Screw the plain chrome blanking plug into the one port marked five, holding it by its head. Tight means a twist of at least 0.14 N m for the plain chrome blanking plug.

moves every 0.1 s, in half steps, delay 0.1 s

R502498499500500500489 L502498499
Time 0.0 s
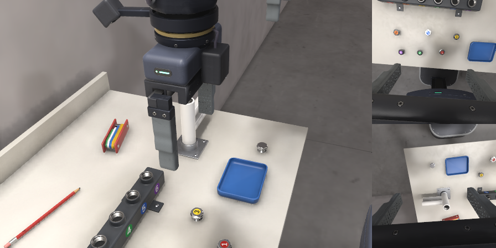C535 R540554410500600500460500408110e617502402 L498571342500600500540500592110e545503279

R502514499500494500500 L499498493
R503540500500486500478 L496500483
R501566502500478500500 L491500471
R500588503501470502481 L487498464
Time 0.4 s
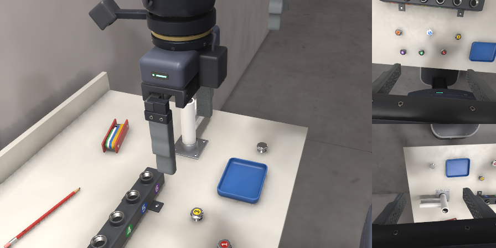C535 R540562411501600500470500405088e617502402 L497571339500600500539500592110e545503278

R500602503501466502500 L485498458
R501602502500466500489 L485500458
R501602502500466500500 L483498459
R500602503498464501489 L483498459
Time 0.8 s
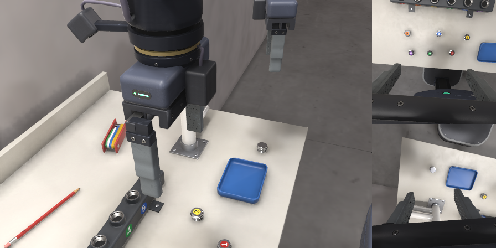C535 R539586412501600500496500400066e613503404 L493571330500600500539500592110e546503273

R501604504500464500500 L485498458
R501604504501464502489 L485500458
R501600502500466503500 L485500458
R501602502501466502500 L485498458
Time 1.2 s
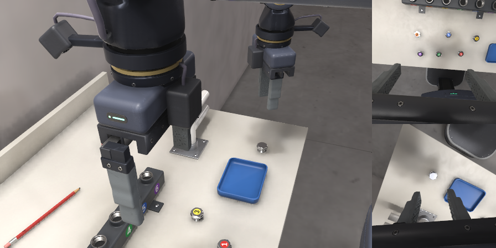C535 R539609413500600500523500403044e603505407 L489571321500600500539500592110e548503270

R501596502501468502500 L486498462
R501582502500472500500 L487500466
R501564502500478500500 L492498472
R500546500501484502500 L495498478
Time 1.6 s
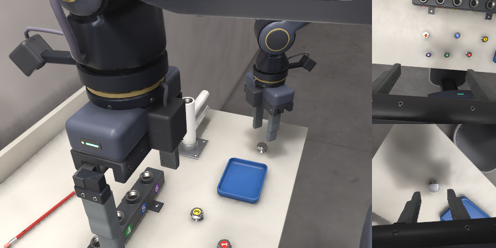C535 R539628413501600500543499410044e590510412 L486571313500600500539500592110e549503267

R502526499501490502500 L497498487
hold
R503500500
hold
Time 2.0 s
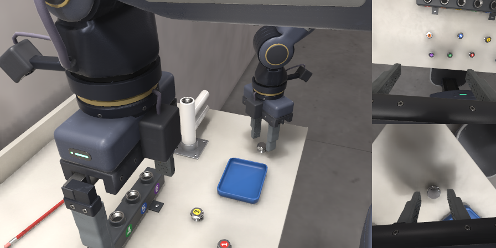C535 R539631413500600500547500412044e588511412 L485571312500600500539500592110e549503267

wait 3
L504498499
hold
hold
R502500499500500500490
R502504499
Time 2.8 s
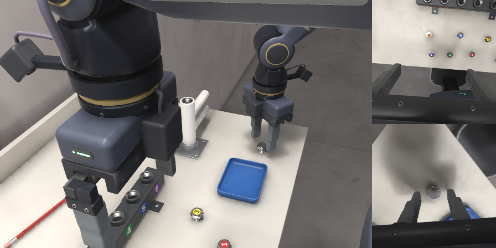C535 R539631413500600500547500412044e588511412 L486570312500600500539500592110e549503267

R500510500498498501500
R500510500
R502506499
R502502499
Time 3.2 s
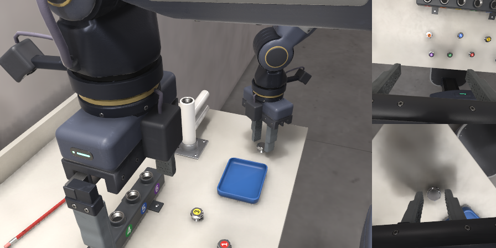C535 R539633413500600499548500412034e586512413 L486570312500600500539500592110e549503267

hold
hold
R502498499500500500466
hold
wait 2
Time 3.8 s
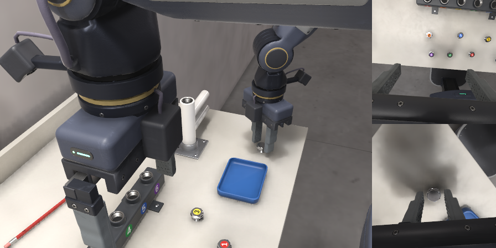C535 R539633413500600499548500412033e586512413 L486570312500600500539500592110e549503267

hold
hold
hold
hold
R502482499500494500500
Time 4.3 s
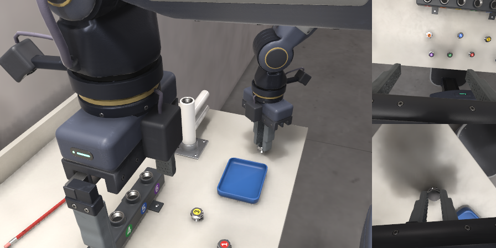C535 R539633413500600500548500412020e586512413 L486570312500600500539500592110e549503267

R499462498500486500500
R493440495500478500500
R484426487500472500500
R461422473500466500500
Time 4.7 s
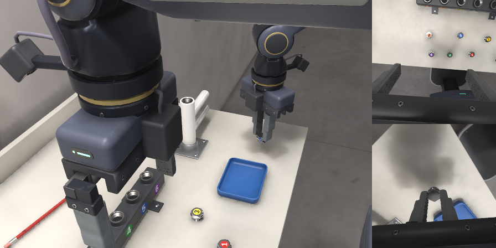C535 R537621412500600499561500421020e594508411 L486570312500600500539500592110e549503267

R442436460500464500500
R426454450502462499500
R419470445500462500500
R413480440500462500500
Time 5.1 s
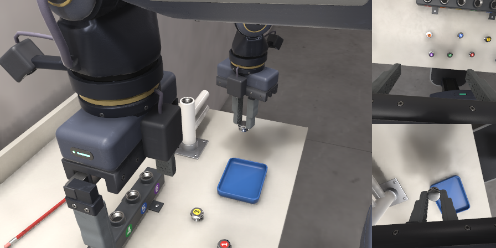C535 R521610402500600500581500441020e587510409 L485571312500600500539500592110e549503267

R414486442501462502500
R414492442500462503500
R413494440498462501500
R414498442500462500500
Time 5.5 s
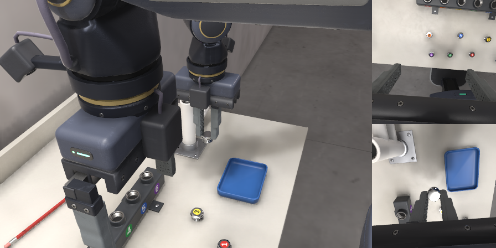C535 R501608389501600500594499467020e570517406 L486570312500600500539500592110e549503267

R415502444501462502500
R414506442500462503500
R417508442500464503500
R425508449501468502500
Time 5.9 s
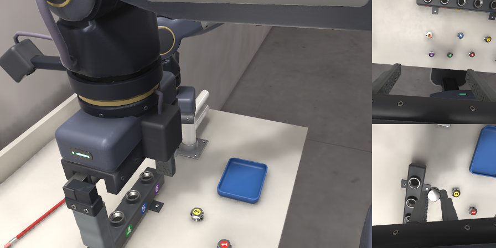C535 R482610376500600500600499496020e554528399 L485570312500600500539500592110e549503267

R438506458501472502500
R454504471498478501500
R470502481498486501500
R485500489
